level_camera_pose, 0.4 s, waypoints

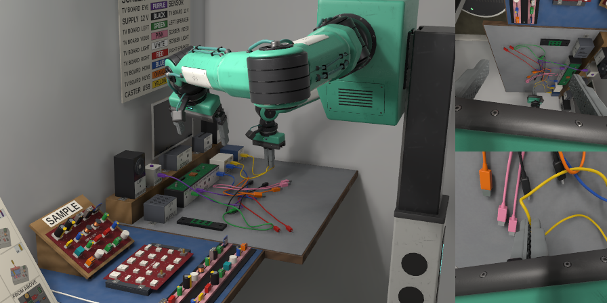R 161 726 2266, 9 99 11, -81 1 58, 2. L -55 414 1523, 15 86 49, -89 -10 45, 110. Base. Camera 803, 0 29 96, 100 -1 0
R540681816509599511419501558002 L486603631515586549411490545110 B500500500

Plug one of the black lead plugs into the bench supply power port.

R552686836511599509434500575000
